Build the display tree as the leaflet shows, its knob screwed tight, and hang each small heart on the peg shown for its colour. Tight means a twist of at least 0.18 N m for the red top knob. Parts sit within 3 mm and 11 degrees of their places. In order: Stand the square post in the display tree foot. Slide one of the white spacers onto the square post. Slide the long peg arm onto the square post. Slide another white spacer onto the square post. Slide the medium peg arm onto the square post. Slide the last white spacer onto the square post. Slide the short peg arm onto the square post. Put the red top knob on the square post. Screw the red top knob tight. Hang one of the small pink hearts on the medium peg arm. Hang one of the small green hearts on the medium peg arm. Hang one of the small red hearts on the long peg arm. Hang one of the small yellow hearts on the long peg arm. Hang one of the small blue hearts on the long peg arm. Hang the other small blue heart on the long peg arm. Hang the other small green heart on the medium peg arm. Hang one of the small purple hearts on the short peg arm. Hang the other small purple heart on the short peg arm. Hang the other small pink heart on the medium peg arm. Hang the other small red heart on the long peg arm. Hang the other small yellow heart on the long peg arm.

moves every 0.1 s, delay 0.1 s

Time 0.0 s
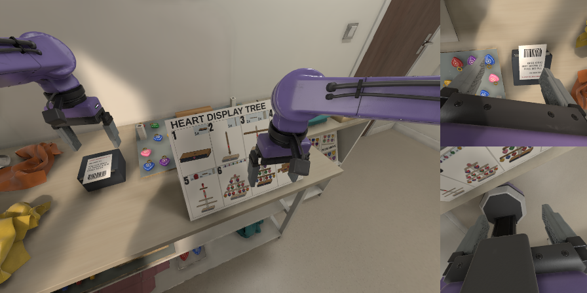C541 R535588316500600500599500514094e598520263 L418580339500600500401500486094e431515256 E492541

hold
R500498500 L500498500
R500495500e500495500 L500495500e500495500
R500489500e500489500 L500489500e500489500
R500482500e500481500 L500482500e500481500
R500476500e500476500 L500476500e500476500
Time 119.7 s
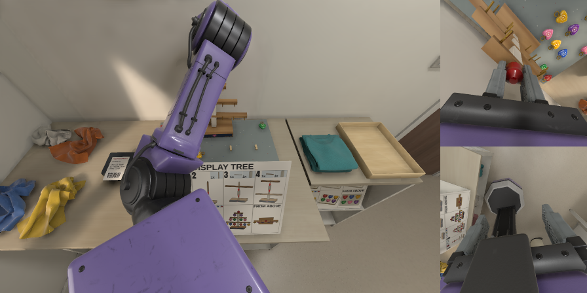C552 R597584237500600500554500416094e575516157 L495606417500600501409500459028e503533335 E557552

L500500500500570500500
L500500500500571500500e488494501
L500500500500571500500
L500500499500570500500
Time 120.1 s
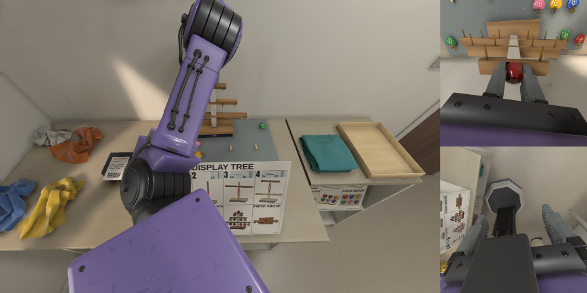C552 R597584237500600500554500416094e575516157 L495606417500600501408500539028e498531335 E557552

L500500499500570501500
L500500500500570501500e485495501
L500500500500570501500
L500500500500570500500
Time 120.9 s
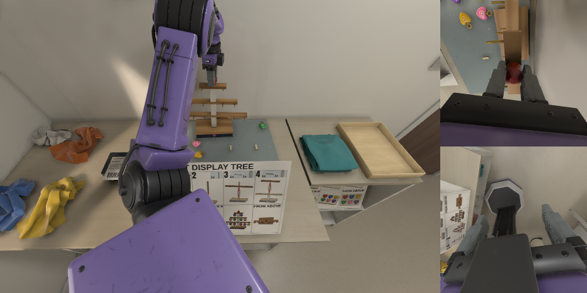C552 R597584237500600500554500416094e575516157 L495606417500600501543500590028e487527337 E557552

L501500500500541500500
L500500500500520500500
hold
hold
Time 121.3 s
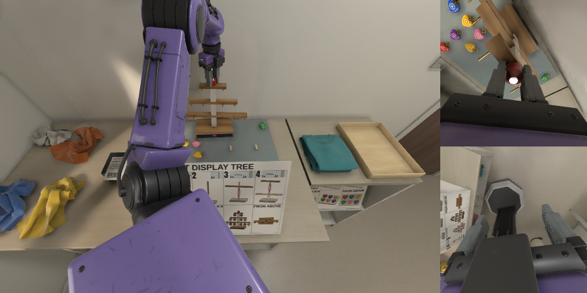C552 R597584237500600500554500416094e575516157 L495606417500600500573500569028e483527337 E557552

hold
L500500500500500500515
L500500500500500500509
hold
hold
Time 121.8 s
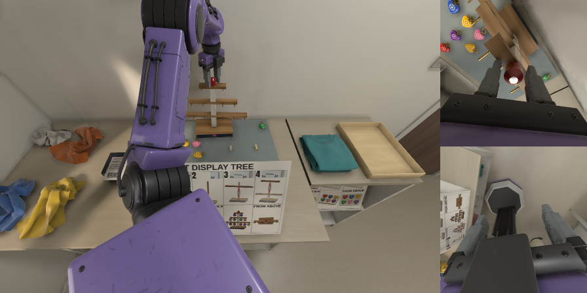C552 R597584237500600500554500416094e575516157 L495606417500600500573500569037e483527337 E557552

L500500499500491500500
L500500499500469500500
L500500499500446500500
L500500500500431500500e524503497
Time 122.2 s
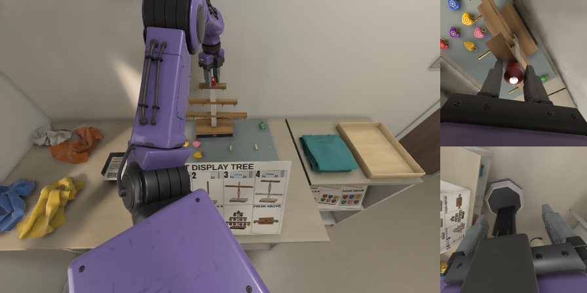C552 R597584237500600500554500416094e575516157 L495606417500600500559500581037e485527337 E557552

L501500500500426500500
L501500500500425500500
L501500500500425500500
L499500500500425500500e519507498
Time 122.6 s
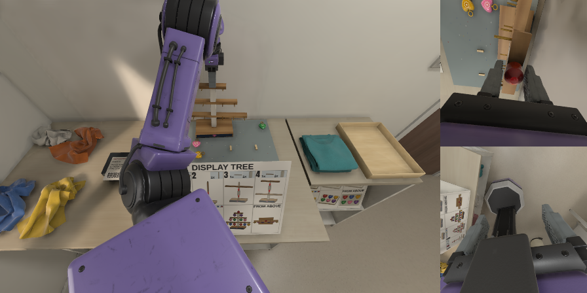C552 R597584237500600500554500416094e575516157 L495606417500600500479500598037e493529336 E557552

L499499500500426500500
L500499500500426499500
L501499500500426499500
L500500500500425500500e515508499
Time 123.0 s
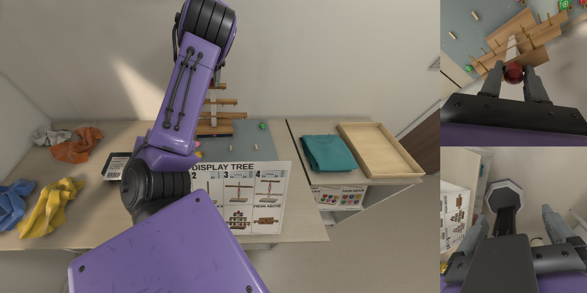C552 R597584237500600500554500416094e575516157 L495606417500600500412500547037e498531335 E557552

L499500500500425500500
L500500500500425500500
L500500500501425500500
L500500500500425500500e511507498
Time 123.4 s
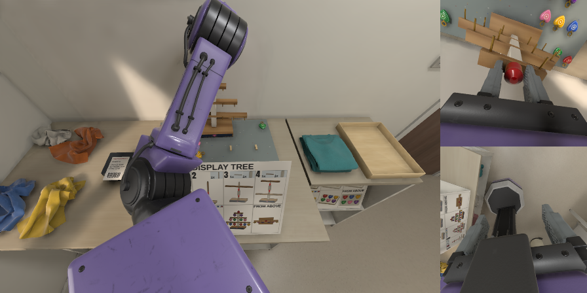C552 R597584237500600500554500416094e575516157 L495606417500600500407500463037e502533335 E557552

L500500499500425500500
L500500500500425499500
L500500500501434500500e509506499
L500500500500457500500
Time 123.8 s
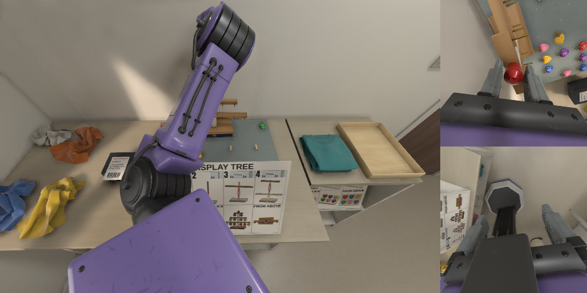C552 R597584237500600500554500416094e575516157 L495606417500600500468500405037e505535335 E557552

L500500500500479500500
hold
hold
hold
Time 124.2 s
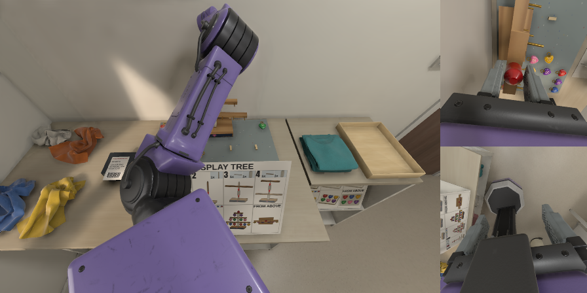C552 R597584237500600500554500416094e575516157 L495606417500600500495500400037e506536335 E557552

L500500500500501500484
hold
hold
hold
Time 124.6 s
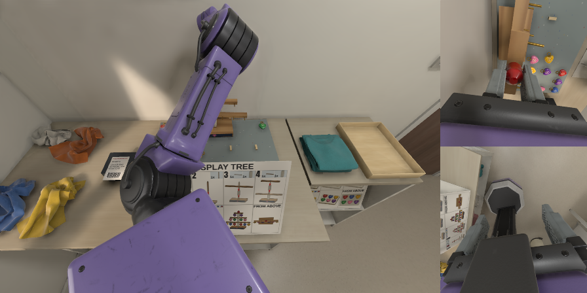C552 R597584237500600500554500416094e575516157 L495606417500600500495500400028e506536335 E557552

L500500499500501500500
L500500499500519500500
L500500499500541500504e497497500
L500500500500561500500
L499500500500569500500
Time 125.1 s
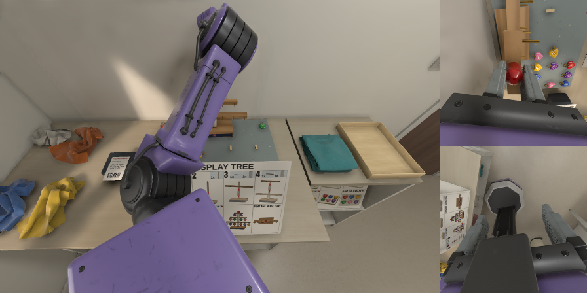C552 R597584237500600500554500416094e575516157 L495606417500600501460500409028e505535335 E557552

L500500500500572500500e491494500
L500500500500572500500
L500499500500573500500
L500499500500573501500e490493501
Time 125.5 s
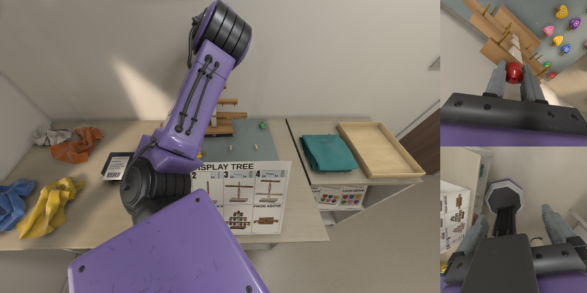C552 R597584237500600500554500416094e575516157 L495606417500600501405500468028e502533335 E557552

L500499500500573501500
L500499500500572501500
L500499499500573500500e487494501
L500499499500573500500
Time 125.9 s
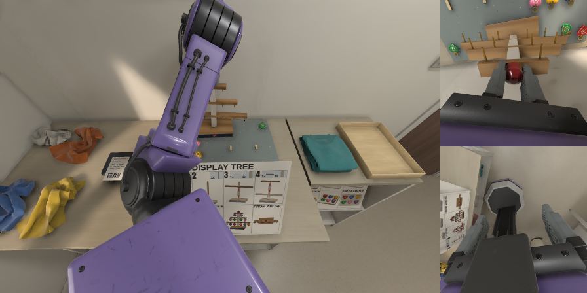C552 R597584237500600500554500416094e575516157 L495606417500600501413499549028e498530335 E557552

L500499500500573500500
L500500500500573501500
L500500500500573501500
L501500500500572500500e483495502
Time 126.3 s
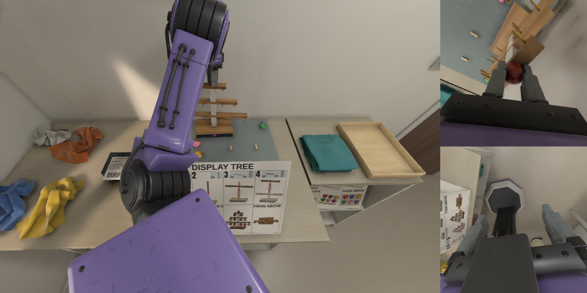C552 R597584237500600500554500416094e575516157 L495606417500600501478499597028e492528336 E557552

L501500500500554500500
L500500500500532500500
hold
hold
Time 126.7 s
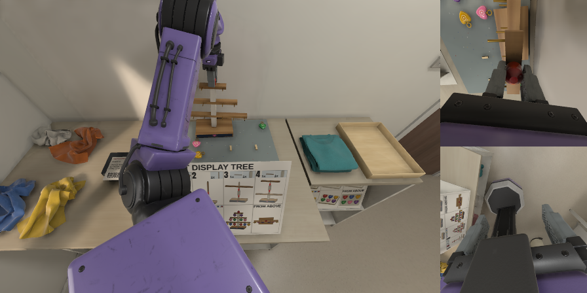C552 R597584237500600500554500416094e575516157 L495606417500600501525499597028e489528336 E557552

hold
L500500500500515500500
L500500500500531500500
L500500500500544500500
